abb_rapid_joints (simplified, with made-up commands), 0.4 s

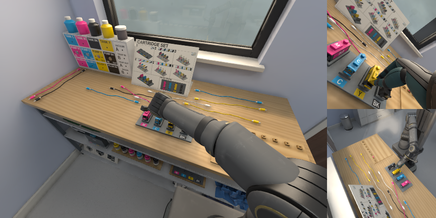R joints -34 5 21 105 -42 58 83, 380 292 101, 2 1 -100, 99 -15 2, 0, tips 13 33 105, 14 45 106, 6 37 53. Torso joints 380. Base. Camera 15 188 553, 65 25 -72, 36 -93 0
MoveAbsJ [-34.4,5.1,20.9,104.8,-42.5,58.5,82.9], v10, fine, tool0;
g_MoveTo 0.0;
Set_thumb [13.3,32.7,105.4];
Set_index [14.2,44.9,106.0];
Set_middle [5.6,37.5,52.9];
Set_torso [379.5];
Set_base [0.0,0.0,0.0];

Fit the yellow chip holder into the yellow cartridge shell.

MoveAbsJ [-36.2,9.1,21.8,101.1,-46.2,64.6,78.7], v40, fine, tool0;
g_MoveTo 0.2;
Set_thumb [15.2,39.8,103.3];
Set_index [14.9,39.5,104.5];
Set_middle [5.7,37.5,52.9];
